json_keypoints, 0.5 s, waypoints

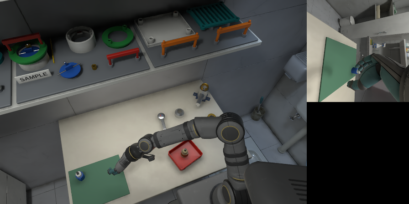R 350 409 107, 46 33 -82, -57 82 2, 42, tips 13 13 105, 17 67 105, 3 67 106. Base. Camera -10 374 1053, 54 -21 -81, -34 -94 1
{"arm": {"points": [295.3, 368.5, 206.0, 367.8, 383.2, 106.6, 332.9, 434.0, 107.8], "thumb": [12.6, 12.5, 104.6], "index": [17.4, 66.6, 105.5], "middle": [3.3, 67.0, 105.6]}, "base": [0.0, 0.0, 0.000]}

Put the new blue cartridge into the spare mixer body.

{"arm": {"points": [298.7, 544.2, 207.6, 374.4, 541.8, 109.5, 350.5, 599.5, 109.5], "thumb": [12.7, 11.5, 104.6], "index": [17.4, 66.7, 105.5], "middle": [3.3, 67.1, 105.6]}, "base": [0.0, -0.1, 0.000]}
